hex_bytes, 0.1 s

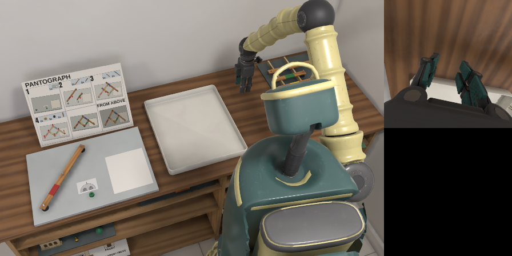R 254 1385 1379, 0 100 0, 25 0 -97, 48. Base. Camera 1497, 1 78 63, 100 -1 0

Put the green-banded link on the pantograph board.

86D7E180C80080080091C800800800
